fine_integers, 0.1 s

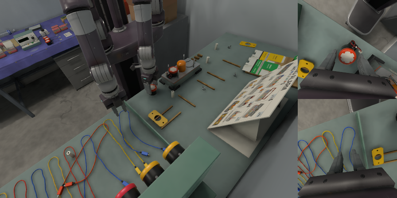R 377 -319 101, 0 0 -100, 10 99 0, 29. L 322 -88 41, 0 0 -100, -36 93 0, 64. Base. Camera 805 -417 618, -56 34 -75, 64 76 -13
37682,-31947,10125,-1596,-31356,35,2903,32195,-8801,4121,5706,-30866,-58,6412,0,0,0

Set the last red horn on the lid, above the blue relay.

37701,-31955,10111,-1595,-31351,28,2903,32203,-8840,4045,5849,-30880,28,2416,-13,-10,-1
